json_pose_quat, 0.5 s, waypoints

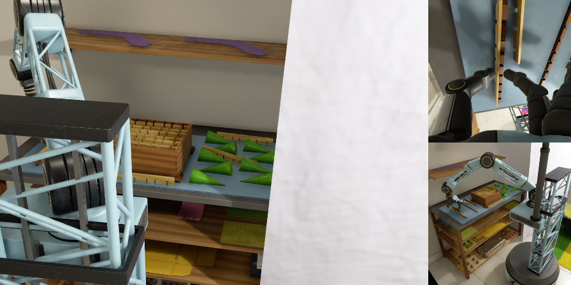R 722 394 61, -2 -21 -98, -6 -97 22, 15, tips 0 -20 176, 30 124 157, 0 18 178, -30 124 157. Base. Camera -720 -345 781, 90 7 -43, 9 -99 4
{"arm": {"position": [0.722, 0.394, 0.061], "rotation": [0.108, 0.994, -0.030, -0.009], "gripper": 0.015, "thumb": [0.000, -0.020, 0.176], "index": [0.030, 0.124, 0.157], "middle": [0.000, 0.018, 0.178], "ring": [-0.030, 0.124, 0.157]}, "base": [0.000, 0.000, 0.000]}

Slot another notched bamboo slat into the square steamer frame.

{"arm": {"position": [0.722, 0.395, 0.043], "rotation": [0.107, 0.994, -0.031, -0.008], "gripper": 0.014, "thumb": [0.000, -0.019, 0.176], "middle": [0.000, 0.017, 0.178]}}
